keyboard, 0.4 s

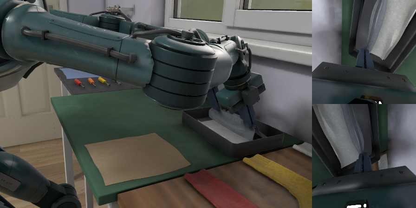R 252 265 668, 42 89 20, 79 -46 40, 3. L 193 263 793, 42 88 21, -79 47 -39, 3. Base. Camera 327, 1 32 95, 100 -3 0

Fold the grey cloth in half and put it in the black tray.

R> a17 f16 s8 x3 L> a16 f16 s9 x1
